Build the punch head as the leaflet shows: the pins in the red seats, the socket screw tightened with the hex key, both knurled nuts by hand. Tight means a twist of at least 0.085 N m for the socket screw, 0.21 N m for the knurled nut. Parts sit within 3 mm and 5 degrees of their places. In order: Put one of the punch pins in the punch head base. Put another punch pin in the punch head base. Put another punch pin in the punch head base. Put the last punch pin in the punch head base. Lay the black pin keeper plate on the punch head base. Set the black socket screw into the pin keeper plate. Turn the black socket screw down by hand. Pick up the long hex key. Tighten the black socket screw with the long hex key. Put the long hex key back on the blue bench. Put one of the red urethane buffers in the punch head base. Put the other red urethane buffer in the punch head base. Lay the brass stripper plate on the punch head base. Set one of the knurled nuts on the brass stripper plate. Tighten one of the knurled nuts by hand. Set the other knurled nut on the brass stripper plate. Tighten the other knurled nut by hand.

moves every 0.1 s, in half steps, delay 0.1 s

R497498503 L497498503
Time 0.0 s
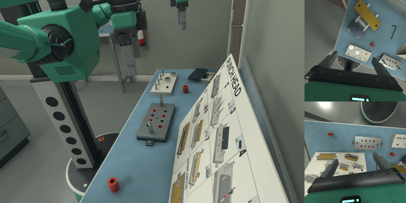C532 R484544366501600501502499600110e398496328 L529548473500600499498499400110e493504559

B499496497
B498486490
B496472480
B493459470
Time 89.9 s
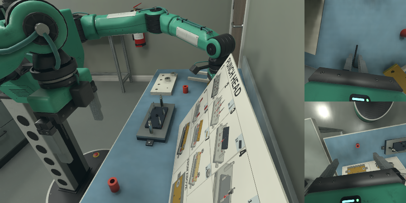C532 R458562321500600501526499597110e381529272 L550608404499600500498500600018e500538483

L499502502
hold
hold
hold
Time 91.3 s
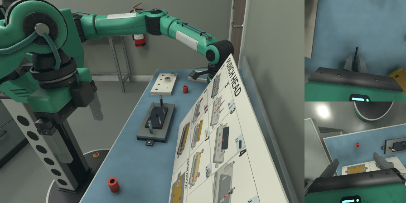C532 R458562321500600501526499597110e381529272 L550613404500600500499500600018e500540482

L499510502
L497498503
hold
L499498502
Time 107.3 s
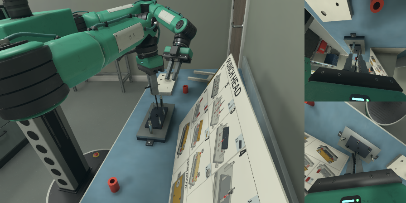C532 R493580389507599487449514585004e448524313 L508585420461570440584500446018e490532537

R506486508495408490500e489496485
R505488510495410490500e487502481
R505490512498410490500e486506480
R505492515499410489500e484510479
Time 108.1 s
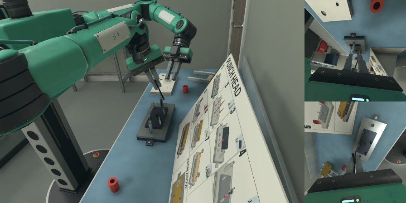C532 R496577395528595508409530472004e442525305 L508585420461570440584500446018e490532537

R500496521509414489500e486536480
R504498529516422487500e490540487
R520506557535452475500
R535512582552482463500
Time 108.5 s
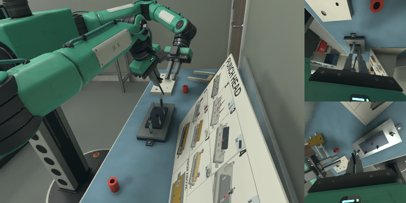C532 R497576399525593528439537430004e439531301 L508585420461570440584500446018e490532537

R533512578546498471500
R526506559528500482500
R517502538513500490500
R509500521
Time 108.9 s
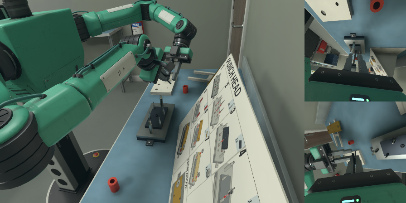C532 R504578413536575556459567438004e439545301 L508585420461570440584500446018e490532537

R503498508
R500498503 L497498500500500500482
hold
hold
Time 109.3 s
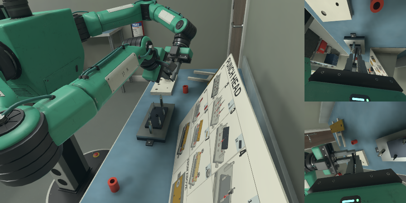C532 R506579417538571559461570440004e441547303 L508585420461570440584500446005e490532537

L498498499
hold
hold
R497498500500500500518
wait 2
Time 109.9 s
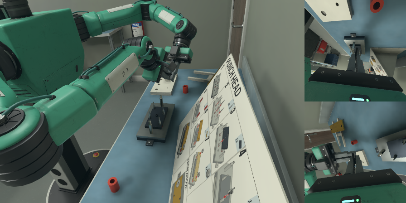C532 R506579417538571559461570440005e441547303 L508585420461570440584500446004e490532537

hold
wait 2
R489484488 L510500495503514497500
R481468473 L521504491504532495500
R470460448499498502500 L525506490508558494500
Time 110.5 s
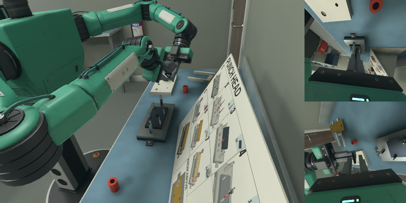C532 R505578416538571559461570440022e440546302 L509585420459570441582500443004e491532535

R463464429495498503518 L522508493510576488500e543498382
R453478410488494508500 L522506495510586485500e538490369
R447496399481490513500e439472448 L525506498507590482500e528490372
R446508394477488515500 L528508501504590483500e521498373
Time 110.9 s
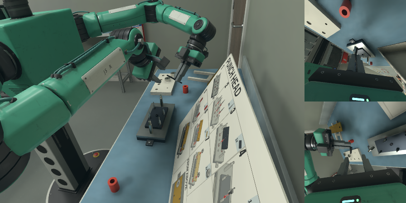C532 R498571402535575556460566437040e430542293 L515587418443576471545499411004e498532514

R446512394474488515500 L531508500503590481500e513494380
R446520394473488513500 L533512499500590482500e504494393
R448520392473488513500 L537508497497590482500e498488407
R448522392473488513500 L538508496494590482500e495488422
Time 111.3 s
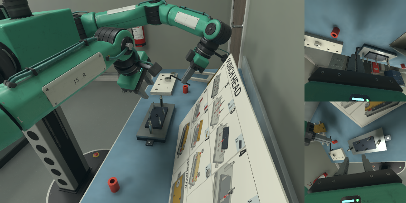C532 R487574380523586545460550423040e416537284 L521590418446584509482499402004e501530491

R449526393473488513500 L538510496492590482500e495490441
R451530395471488512500 L539512494489592485500e494490458
R452530393471488512500 L541512493488590487500e495490472
R452534396471488509500 L540514490485590490500e496492486
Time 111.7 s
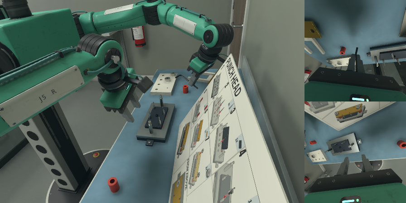C532 R476579358512595529464531412040e403535277 L529592416470590532425499433004e500528479

R454540397471490509500 L539514488482590493500e500496497
R454548400471490509500 L537514487481590494500e502498507
R457552408474490509500 L536514486481590497500
R468554430479492506500 L534516485480590502500
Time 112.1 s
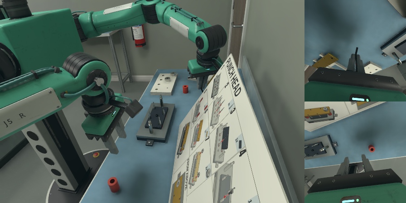C532 R466588336504599510469511406040e390536274 L538595412497595532400499493004e499526479

R479550453486494504500 L530520483482588506500
R490538478 L527522484484588507500e503520518
R495522493 L523524485484590510500e504522514
R497510500 L520522486485590511500e502526513
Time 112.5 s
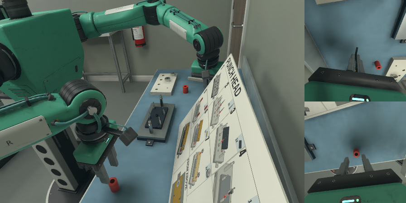C532 R461598325500600500473500404040e384539272 L545599408510598516416499555004e500529484

R499504502 L516524487488588514500e500532506
L512530489490588515500e502536491
L509532492493582515500
L504534495495562512500
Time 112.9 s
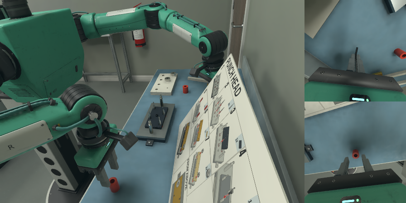C532 R461600324500600500473500404040e384539272 L548605405506600503466500594004e501535485

L501534498499540507500
L499528502500520503500
L499516502
hold
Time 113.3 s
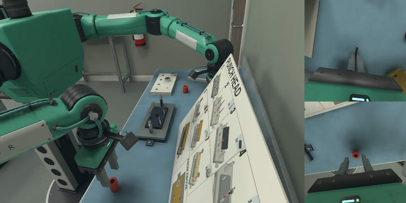C532 R461600324500600500473500404040e384539272 L550612404500600500498500600004e500541483

L499502502
hold
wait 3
R499498504
hold
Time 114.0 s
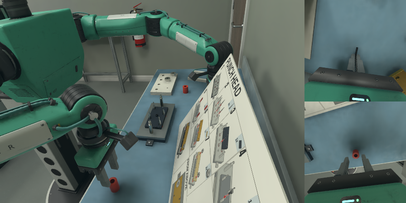C532 R461600324500600500473500404040e384539272 L550614404500600500499500600004e500541483

R499496504
hold
hold
hold
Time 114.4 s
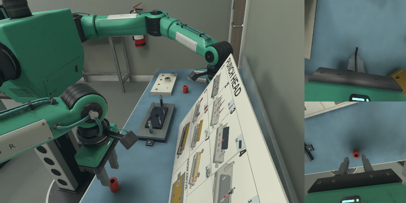C532 R461600325500600500473500404040e384539272 L549614404500600500499500600004e500541483

R498512499 L497498503498500499514
R497526497
R497536497
R497536500
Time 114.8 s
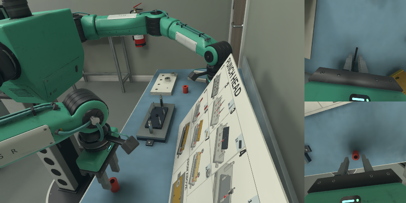C532 R461604324500600500473500404040e384540272 L549614404501600500499500600018e500541483

R499528502
R497516503
hold
hold
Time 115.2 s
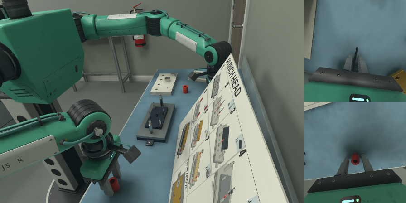C532 R461609324500600500473500404040e384542273 L549614404501600500499500600018e500541483

R499498502500502500470
hold
hold
hold
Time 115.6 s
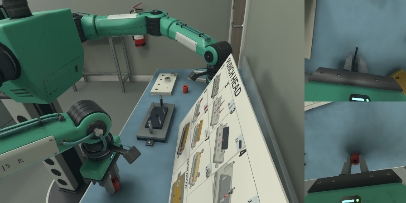C532 R461609324500600500472500404023e384542273 L549614404501600500499500600018e500541483

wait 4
L499498504
hold
hold
hold
R500482503 L499484504
R502464507 L495468509500502500522
